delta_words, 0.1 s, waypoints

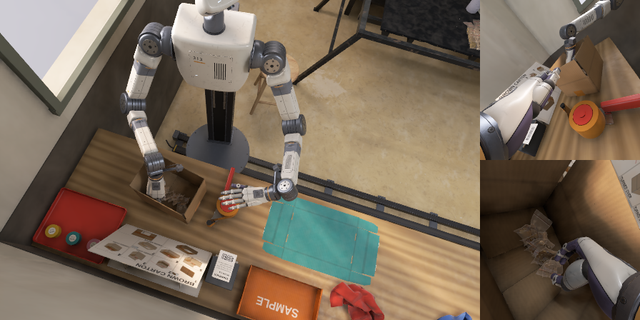R -279 1383 402, -10 97 22, 3 22 -97, 27, tips 15 26 124, 24 68 125, 7 68 125, -10 40 66, -22 39 59. L 83 1278 344, -42 91 -4, 90 42 9, 30, tips 56 -104 74, 27 -144 97, 5 -153 102, -18 -145 97, -40 -123 85. Base. Camera 2241, 6 92 38, 100 -6 0

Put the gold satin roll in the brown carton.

R right 0 tipnear 1t500500500i500500500m500500500r500500499l501500500 L tipaway 0 open 1t500500500i500501501m500499500r500500500l500501501 B500499500
